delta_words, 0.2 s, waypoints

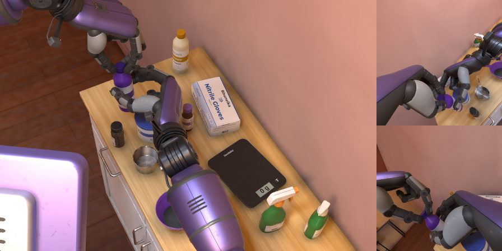R -156 1180 1011, -79 26 55, 57 -1 82, 45, tips 27 43 218, 41 114 219, 10 114 217, -18 75 98, -39 73 89. L -173 1103 1014, 1 100 1, -95 1 -31, 16, tips 26 -62 217, 42 -105 219, 11 -103 219, -18 -75 98, -38 -73 89. Camera 1388, 2 81 59, 100 -2 0

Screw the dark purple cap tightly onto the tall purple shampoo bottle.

R right 2 up 2 tipaway 0 close 15t504538489i498484496m500489497r500501500l501499500 L left 1 down 1 near 1 cw 1 tipleft 1 close 16t490472489i496518494m500513494r500499499l501500500
